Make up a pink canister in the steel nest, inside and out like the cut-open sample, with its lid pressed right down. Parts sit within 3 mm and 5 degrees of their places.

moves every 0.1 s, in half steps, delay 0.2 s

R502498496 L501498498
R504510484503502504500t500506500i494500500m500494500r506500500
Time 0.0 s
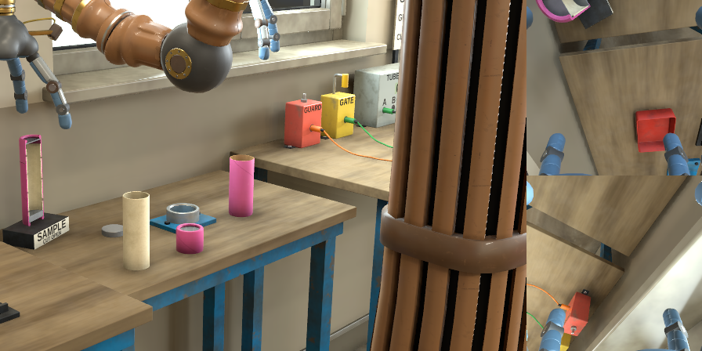C516 R490569742496600498442499581196t500390679i609500679m500609679r391500679e598500742 L392589628500600500600500496196t500610679i610500679m500390679r390500679e480553583

R510528465504508509500t500512500i489500500m500489500r511500500
R516548445506514515500t500511500i489500500m500489500r511500500
R522562430508516518500t500509500i489500500m500489500r511500500
R523570421509518521500t500506500i489500500m500489500r511500500e558572448
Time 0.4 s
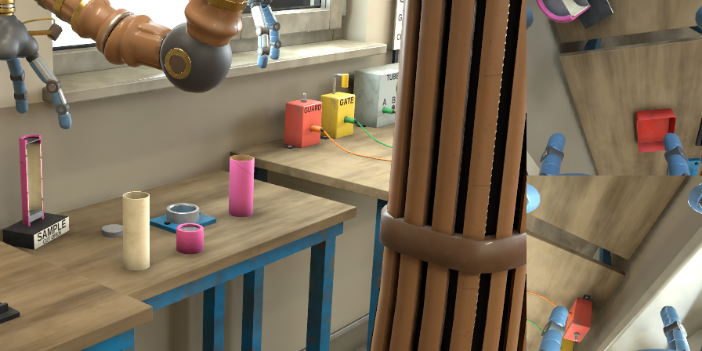C516 R491572738493600500444496583187t500397679i603500679m500603679r397500679e601503741 L392589628500600500600500496196t500610679i610500679m500390679r390500679e480553583

R522572419511518522500t500505500i489500500m500489500r511500500e558572441
R522572419509518521500t500505500i489500500m500489500r511500500e557572433
R522572419508518523500t500507500i489500500m500489500r511500500e557570426
R521572420508518523500t500508500i489500500m500489500r511500500e553564424
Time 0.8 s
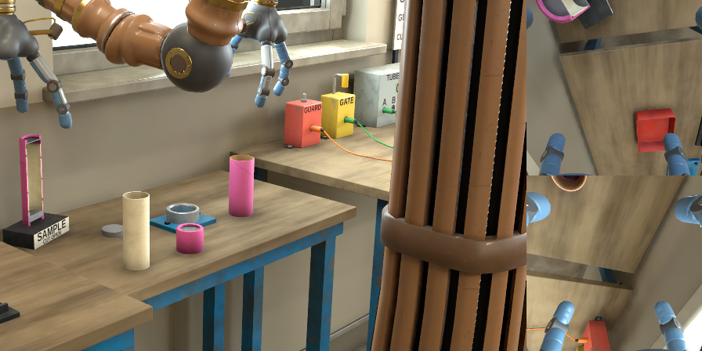C516 R495589721476597510459481589161t500408679i588500679m500588679r412500679e614519729 L392589628500600500600500496196t500610679i610500679m500390679r390500679e480553584

R521570420509518521500t500508500i489500500m500489500r511500500e547556423
R519558433508514518500t500508500i489500500m500489500r511500500
R515544449507510513500t500509500i489500500m500489500r511500500
R510528469503506506500t500509500i488500500m500488500r512500500
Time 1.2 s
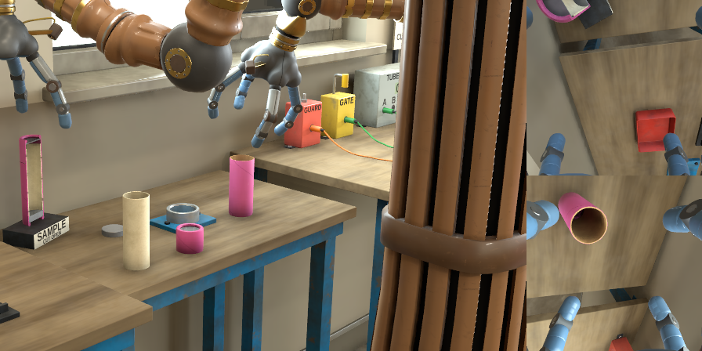C516 R499605704463591520476470592138t500417679i575500679m500575679r425500679e626533712 L392588628500600500600500496196t500610679i610500679m500390679r390500679e480553584

R505510487t500509500i488500500m500488500r512500500
R502500496500500500500t500509500i489500500m500489500r511500500 L501500498
Rt500511500i494500500m500495500r506500500
Rt500512500i496500500m500496500r504500500
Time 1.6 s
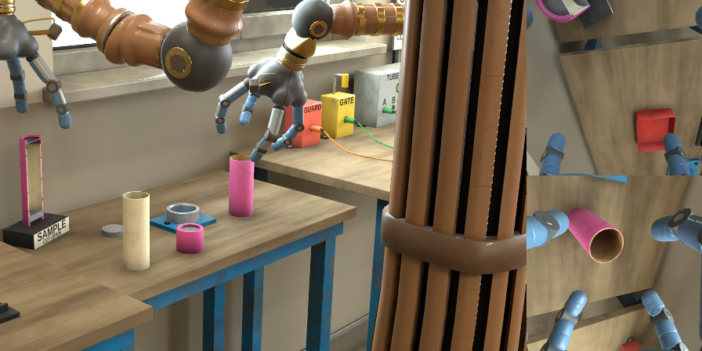C516 R500610699459588524481467592114t500428679i561500679m500561679r439500679e630538705 L392589628500600500600500496196t500610679i610500679m500390679r390500679e480552584

Rt500512500
Rt500507498i487500497m500486497r513500497
Rt500502500i499500500m500499500r501500500
Rt500501500i501500500m500501500r499500500
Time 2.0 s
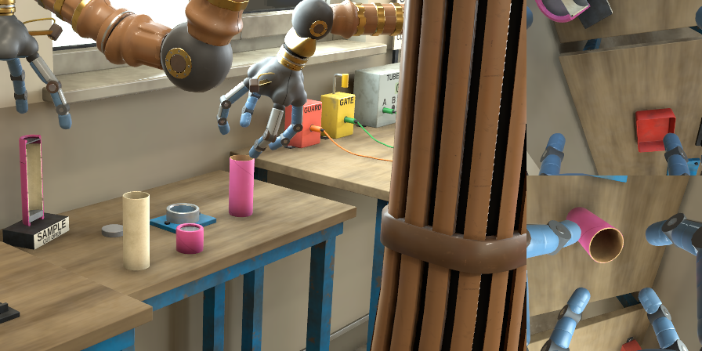C516 R501609699460588524481467592096t500441679i556500679m500557679r444500679e630538705 L392589628500600500600500496196t500610679i610500679m500390679r390500679e480552584

hold
hold
R493512501t500503500i496500500m500496500r504500500
R483528502t500505500i495500500m500495500r505500500
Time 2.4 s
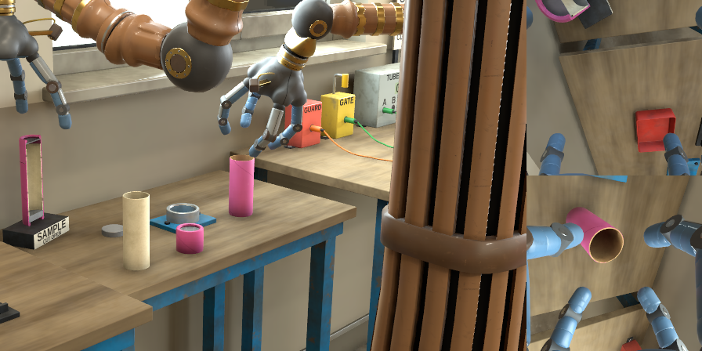C516 R501609699460588524481467592091t500444679i554500679m500554679r446500679e630538705 L392589628500600500600500496196t500610679i610500679m500390679r390500679e480552584

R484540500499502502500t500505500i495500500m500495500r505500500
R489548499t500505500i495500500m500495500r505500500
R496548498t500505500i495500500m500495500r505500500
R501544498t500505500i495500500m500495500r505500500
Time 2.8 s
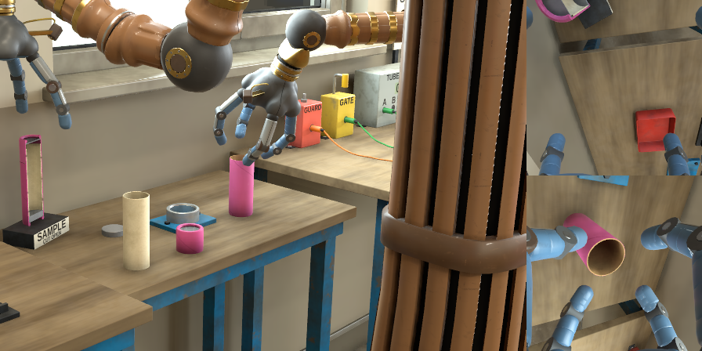C516 R497617699459588523482467593081t500449679i550500679m500550679r450500679e628540703 L392589628500600500600500496196t500610679i610500679m500390679r390500679e480552584

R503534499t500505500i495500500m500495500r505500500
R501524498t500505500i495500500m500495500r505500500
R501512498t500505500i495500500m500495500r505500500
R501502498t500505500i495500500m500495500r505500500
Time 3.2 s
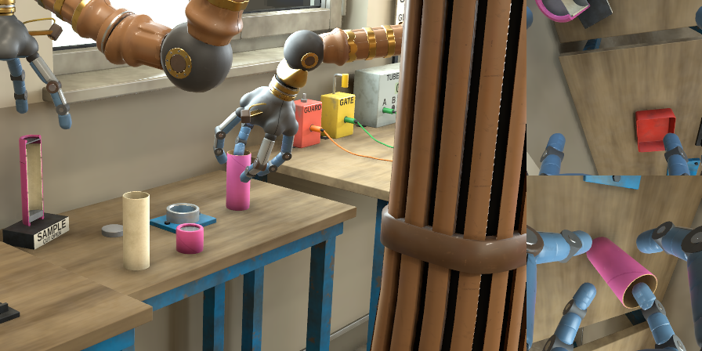C516 R497626699459588524482467593069t500456679i544500679m500544679r456500679e626542701 L392589628500600500600500496196t500610679i610500679m500390679r390500679e480552583

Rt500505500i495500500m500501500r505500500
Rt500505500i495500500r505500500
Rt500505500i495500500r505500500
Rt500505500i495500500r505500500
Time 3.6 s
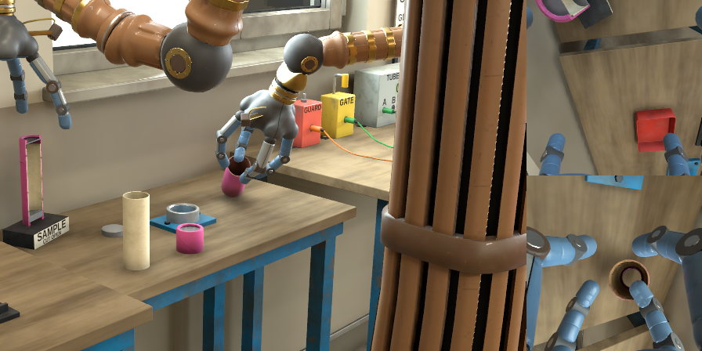C516 R497627699459588523482467593059t500462679i538500679m500541679r462500679e626542700 L392589628500600500600500496196t500610679i610500679m500390679r390500679e480552584

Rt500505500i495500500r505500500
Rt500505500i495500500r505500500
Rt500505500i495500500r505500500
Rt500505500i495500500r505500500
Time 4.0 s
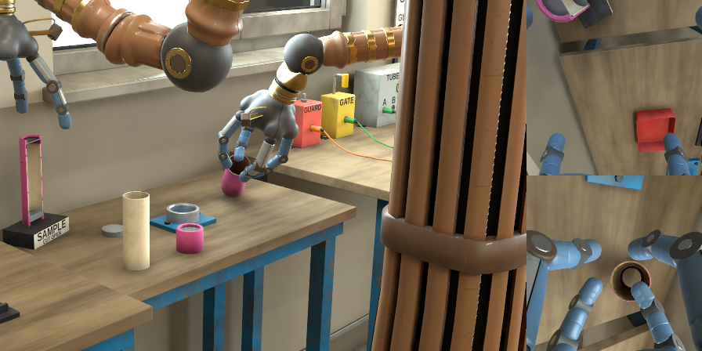C516 R497627699459588523482467593056t500467679i533500679m500543679r467500679e626542700 L392589628500600500600500496196t500610679i610500679m500390679r390500679e480552584

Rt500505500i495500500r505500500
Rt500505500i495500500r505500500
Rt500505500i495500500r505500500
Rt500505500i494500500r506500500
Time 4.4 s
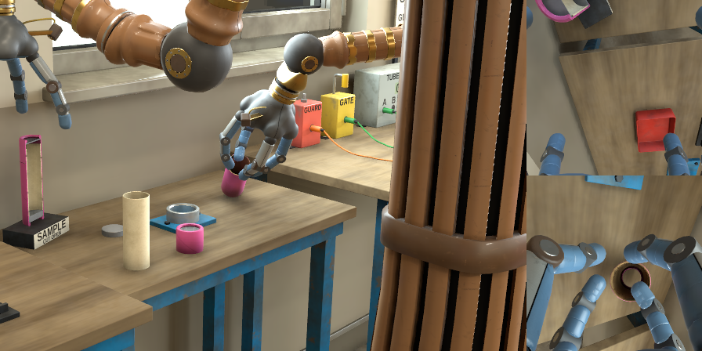C516 R497627699459588523482467593050t500474679i528500679m500543679r472500679e626542700 L392589628500600500600500496196t500610679i610500679m500390679r390500679e480552584

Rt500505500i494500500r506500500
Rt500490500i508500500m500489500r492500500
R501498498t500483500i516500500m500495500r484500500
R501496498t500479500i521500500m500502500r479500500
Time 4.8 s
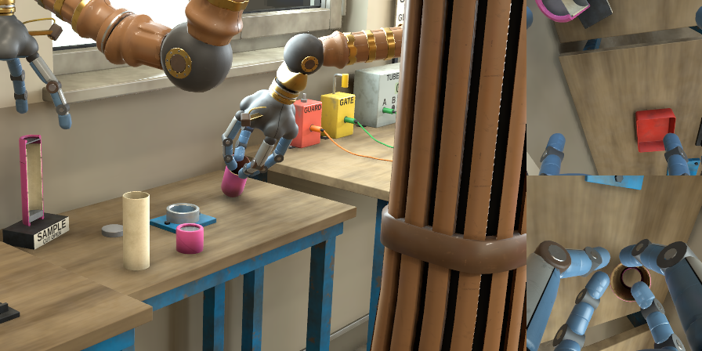C516 R497627699459588523482467593043t500480679i521500679m500542679r479500679e626542700 L392589628500600500600500496196t500610679i610500679m500390679r390500679e480552584

R501494498t500481500i521500500m500512500r479500500
R504486497t500482500i520500500m500517500r480500500
R505470496t500486500i515500500m500514500r485500500
R505456496501498498500
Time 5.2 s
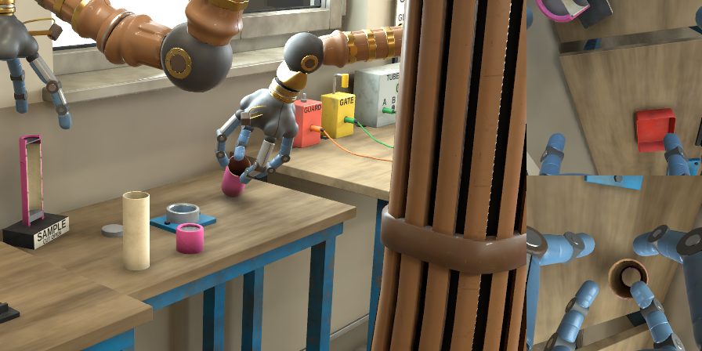C516 R497626699459588523482467593069t500456679i543500679m500544679r457500679e626542700 L392589628500600500600500496196t500610679i610500679m500390679r390500679e480552584

R507444495
R507444495
R506454497
R504470497
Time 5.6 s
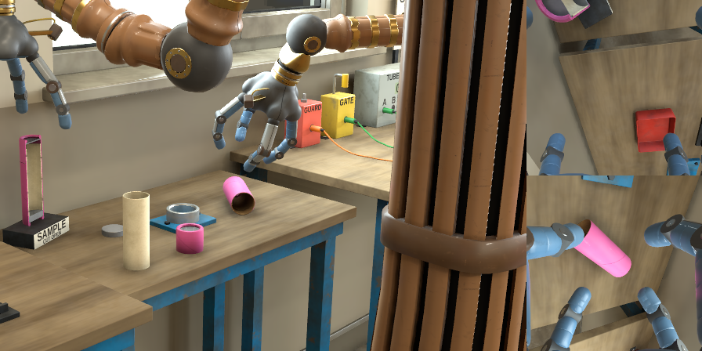C516 R498616699459588523481467592091t500445679i555500679m500555679r445500679e628540702 L392589628500600500600500496196t500610679i610500679m500390679r390500679e480552584

R501486498
R499496497
hold
hold
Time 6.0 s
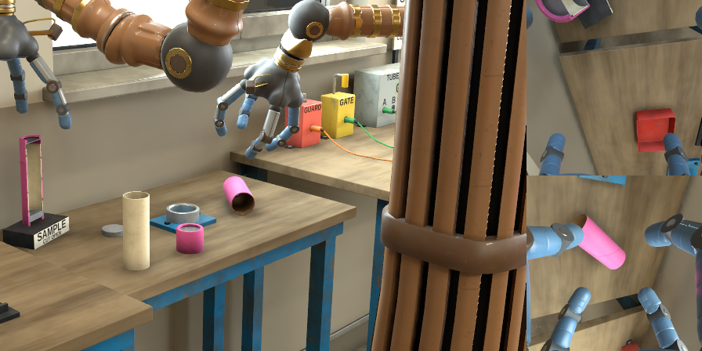C516 R499610699460588523481467592091t500445679i555500679m500555679r445500679e629539704 L392589628500600500600500496196t500610679i610500679m500390679r390500679e480552584

R499506502503492495500t500496500i505500500m500505500r495500500
R497514505504484489500e472488530
R497520510502480483500m500504500
R496526511503476479500
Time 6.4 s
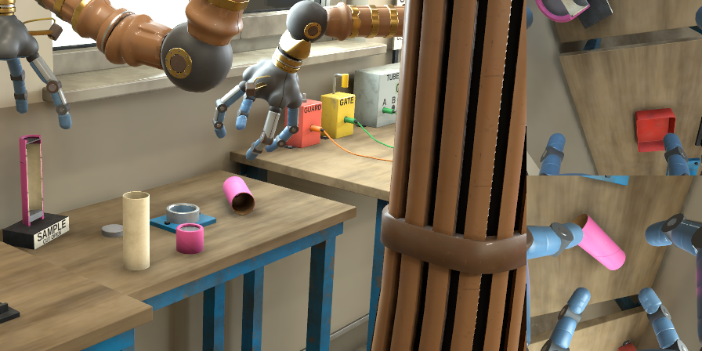C516 R498612699461589523476466591095t500443679i557500679m500557679r443500679e628539705 L392589627500600500600500496196t500610679i610500679m500390679r390500679e480552584

R495526513503472479500
R494526511503472479500
R496526511505472478500
R494526511505472478500
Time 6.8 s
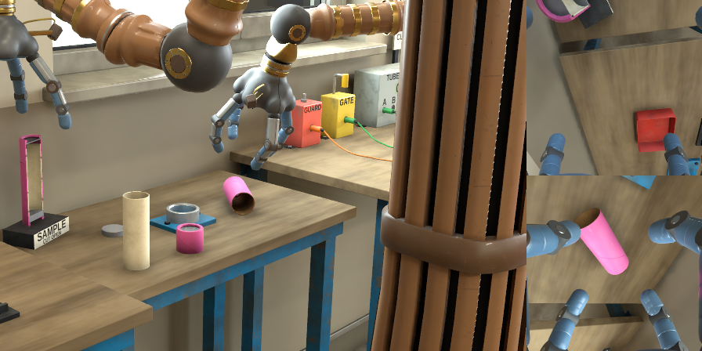C516 R498617701470594519457469585100t500441679i560500679m500560679r440500679e619535713 L392589628500600500600500496196t500610679i610500679m500390679r390500679e480553584

R493526512504472477500
R495526513504472477500
R494526511504474480500e435476526
R495524509503474481500e438478521
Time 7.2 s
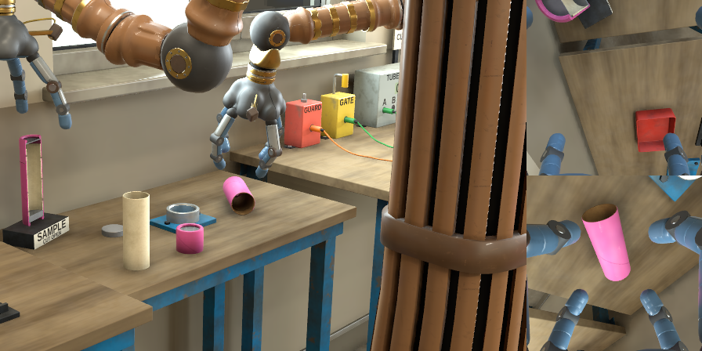C516 R497623704483597517435476572100t500441679i560500679m500560679r440500679e606530720 L392589628500600500600500496196t500610679i610500679m500390679r390500679e480553583

R496518507502480483500
R497512505502486488500
R499504502501492494500
hold
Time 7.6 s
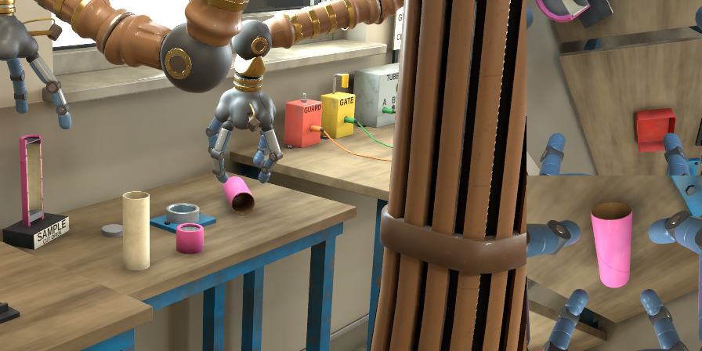C516 R496629707495598517420485558100t500441679i560500679m500560679r440500679e594526725 L392589628500600500600500496196t500610679i610500679m500390679r390500679e480553583

hold
hold
R503524499
R503546499
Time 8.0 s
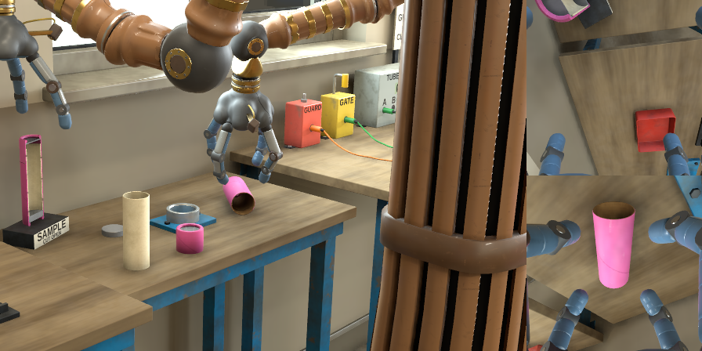C516 R496630707497598518417488555100t500441679i560500679m500560679r440500679e591525725 L392589627500600500600500496196t500610679i610500679m500390679r390500679e480553583

R503554499
R502550501499500502500e488514484
R501546498e487512486
R501536498
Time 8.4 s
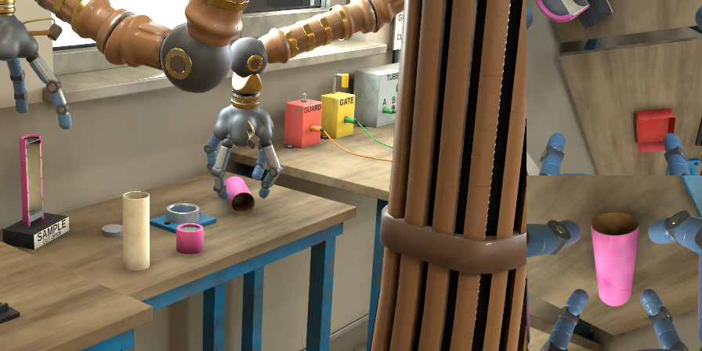C516 R496640707497598517417488555100t500441679i560500679m500560679r440500679e590528722 L392589628500600500600500496196t500610679i610500679m500390679r390500679e480553583

R503520499
hold
hold
hold
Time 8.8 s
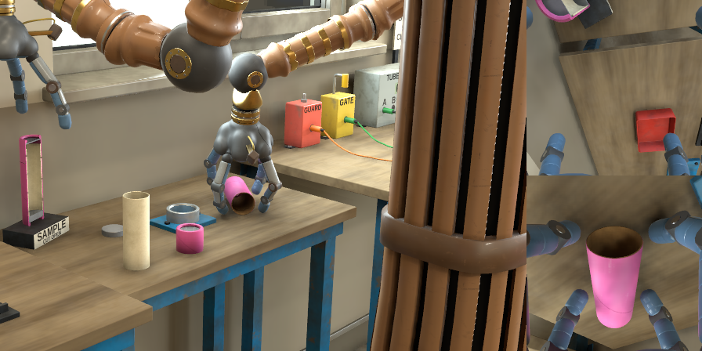C516 R496646707497598517417488555100t500441679i560500679m500560679r440500679e589531719 L392589628500600500600500496196t500610679i610500679m500390679r390500679e480553583

Rt500506500i494500500m500494500r506500500
Rt500512500i488500500m500489500r512500500
Rt500513500i487500500m500488500r513500500
Rt500513500i487500500m500488500r513500500
Rt500506500i493500500m500489500r507500500
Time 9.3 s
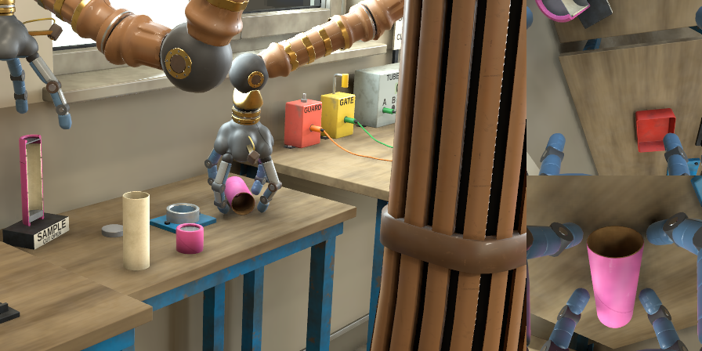C516 R496646707496598517417488555090t500446679i555500679m500555679r445500679e589531719 L392589628500600500600500496196t500610679i610500679m500390679r390500679e480553583

Rt500502499i496500499m500497499r504500499
Rt500506497i490499496m499491496r510501496
Rt500511495i483498493m498485493r516502493
Rt500512495i482498493m498483494r518502493
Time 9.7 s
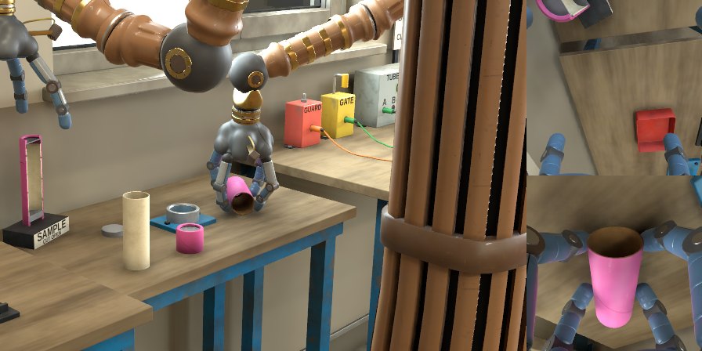C516 R496646707496598517417487555073t500455680i547501680m501547680r453499680e589531719 L392589628500600500600500496196t500610679i610500679m500390679r390500679e480553583

Ri485497495m496485495r516504495
Ri486496496
R502500496i487495496m494486496r514506496
Ri487494496
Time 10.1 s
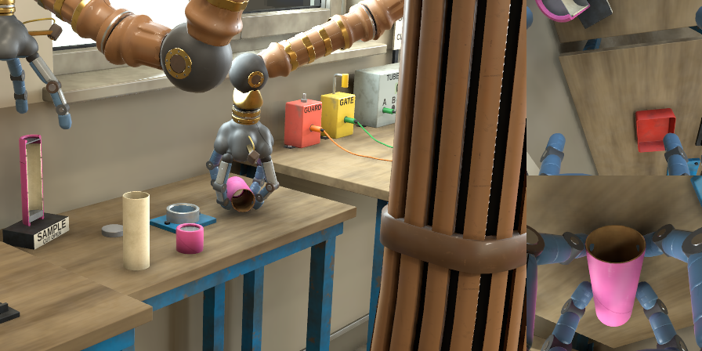C516 R496646707496598517417487555066t500458677i542502677m503544677r457497677e589531719 L392589628500600500600500496196t500610679i610500679m500390679r390500679e480553583

R501486498m493486496r514507495
R501460498
R500434500500502500500i487493495m492486495r514508495
R500412500500504500500e507472529
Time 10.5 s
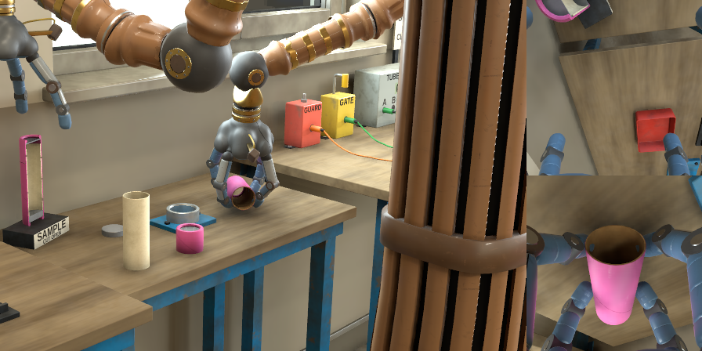C516 R496644707496598517417487555066t500458677i542502678m503544678r457497678e589530720 L392589628500600500600500496196t500610679i610500679m500390679r390500679e480553583

R500400500500510500500r514509495e504470530
R500396500499516497500e504474523
R498400499498522499500t500508498i488492496m491486495r515510495e501482514
R496402498497528501500e500490509
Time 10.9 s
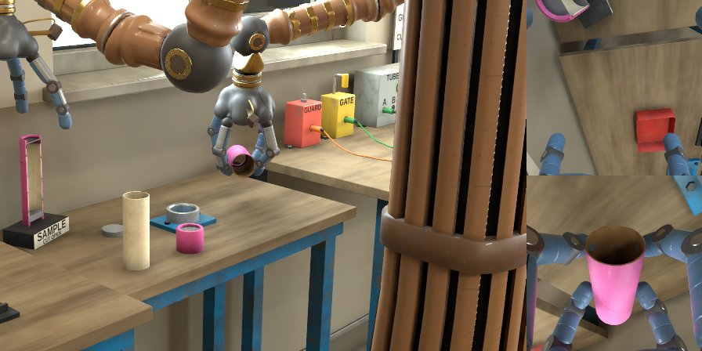C516 R496627707496598517420487558066t500459677i542502677m503544678r457497678e593525725 L392589628500600500600500496196t500610679i610500679m500390679r390500679e480553583

R492422493493530501500e496500500
R486452488486530501500t500508497i488491495m490486495r515511494e494512490
R479478484482530504500e496522482
R478494481481530506500e499526477
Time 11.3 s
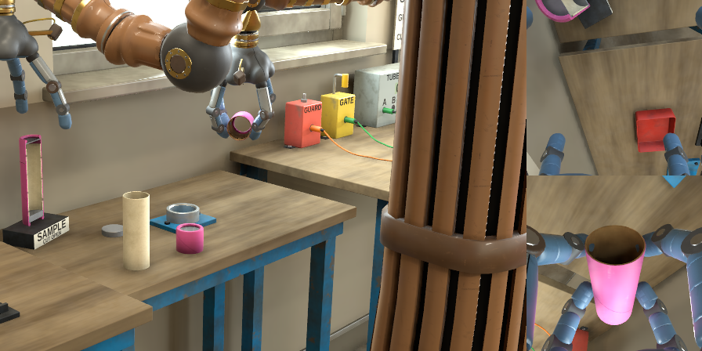C516 R495606706499599513434490575066t500458678i542502678m503544678r456498678e594523727 L392589628500600500600500496196t500610679i610500679m500390679r390500679e480553583

R479498479480528507500i488490496m488486495r515512495
R481498480477526508500
R480498482477526508500
R479500479480528507500
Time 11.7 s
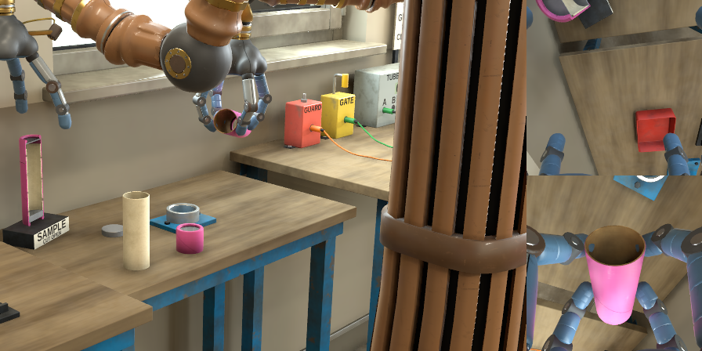C516 R489605702496600498453500588066t500459678i542501677m503544678r456498678e595528722 L392589628500600500600500496196t500610679i610500679m500390679r390500679e480553583

R482500479480528507500
R483500481480526507500
R484498484483522506500
R487498486488516505500
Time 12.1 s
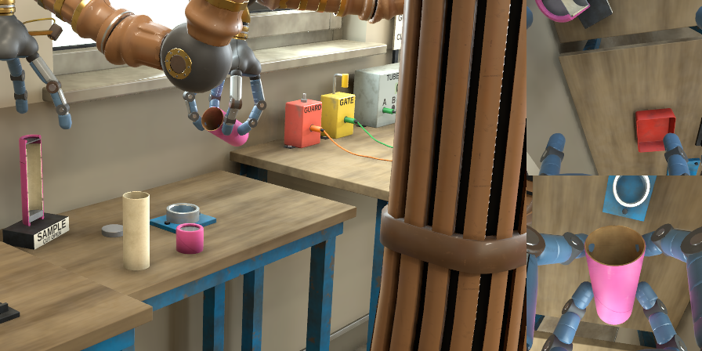C516 R485605698490598485470512595066t500459678i542501678m503544678r456498678e597535715 L392589628500600500600500496196t500610679i610500679m500390679r390500679e480553583

R491498488489512508500e508510486
R492500489487510511500
R491502488484508516500
R486502483479508521500
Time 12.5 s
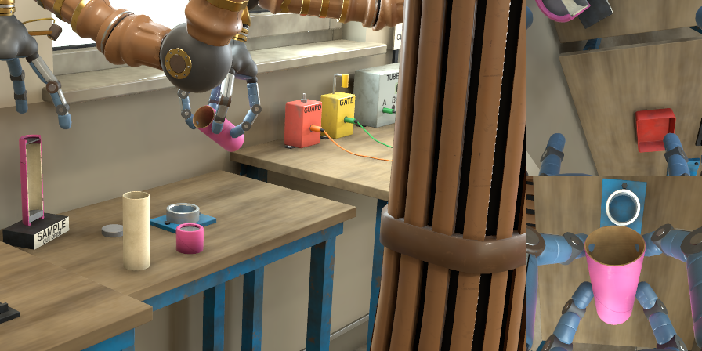C516 R481604694481595475483522596066t500459678i542501678m503544678r456498678e598539711 L392589628500600500600500496196t500610679i610500679m500390679r390500679e480553583

R485500482476510523500
R483498481475512525500
R483500481475512525500
R484502480475512525500e519528449
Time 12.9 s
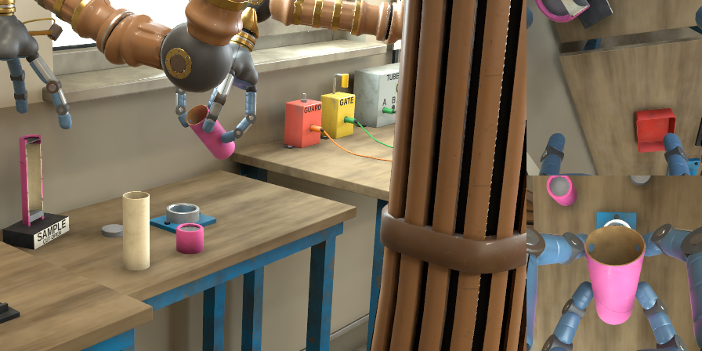C516 R477605690465585461485535592066t500459678i542501678m503544678r456498678e604545702 L392589628500600500600500496196t500610679i610500679m500390679r390500679e480552583

R484502480475512525500
R483502481473512524500
R484506480473510524500
R487512482475510525500
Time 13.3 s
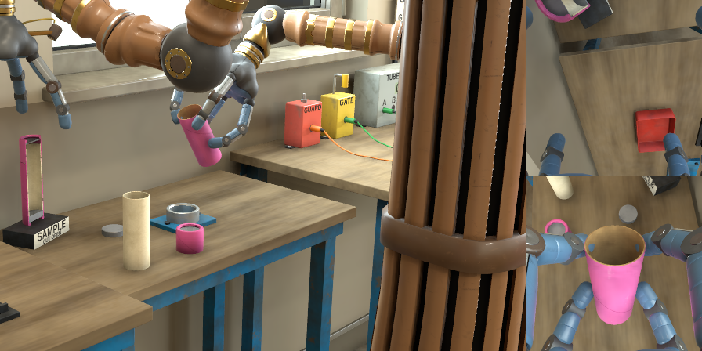C516 R473604687448571452485548586066t500459678i542501678m503544678r456498678e609551690 L392589627500600500600500496196t500610679i610500679m500390679r390500679e480553583

R490520485475510525500
R492532489476506528500
R496544491477504526500
R500550496478502524500
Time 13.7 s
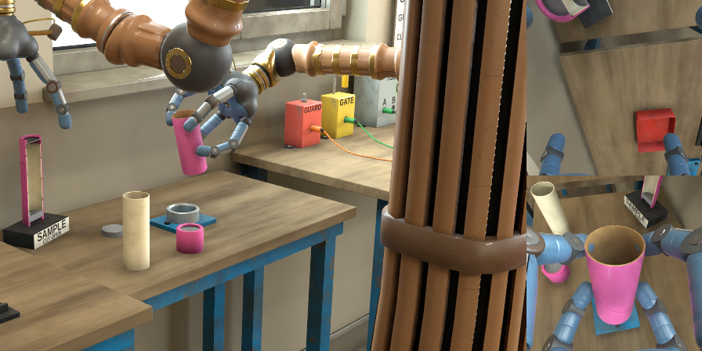C516 R468607683431546444480563575066t500459678i542501678m503544678r456498678e609557676 L392589627500600500600500496196t500610679i610500679m500390679r390500679e480553584

R502548496481500522500e465498513
R502542496486500517500e470492529
R504530500491502511500
R503514499497500505500
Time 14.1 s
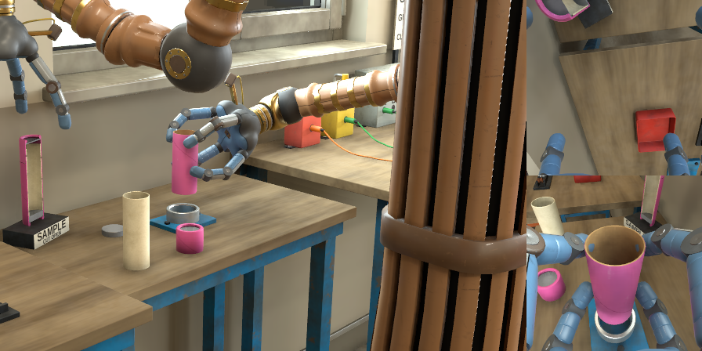C516 R468617682424523439468569565066t500459678i542501678m503544678r456498678e602559671 L392589627500600500600500496196t500610679i610500679m500390679r390500679e480553584

hold
hold
R503498499500502500500
hold
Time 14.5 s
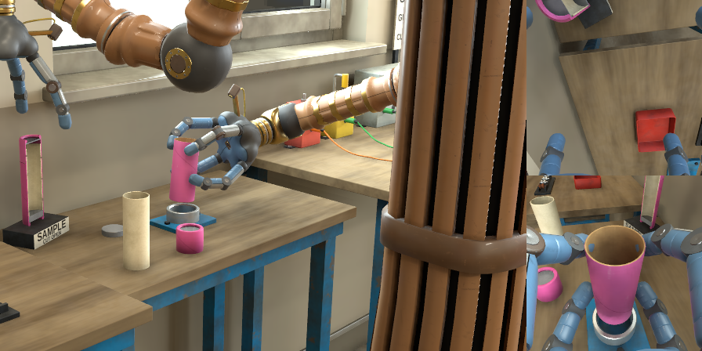C516 R468620682424518438465570563066t500459678i542501678m503544678r456498678e598558674 L392589628500600500600500496196t500610679i610500679m500390679r390500679e480553584

hold
R500500496505500496500
R499504493507500492500
R499506493507500492500
